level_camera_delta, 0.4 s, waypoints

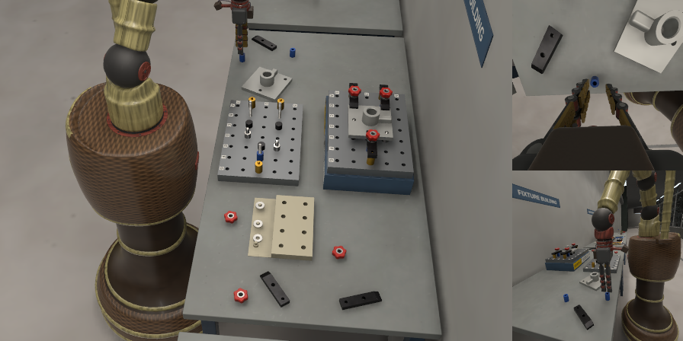R -62 1351 1850, 0 100 -2, -8 -2 -100, 35. Base. Camera 1427, 0 74 67, 100 0 0

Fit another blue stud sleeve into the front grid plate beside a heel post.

R499506505501500500500 B500500500
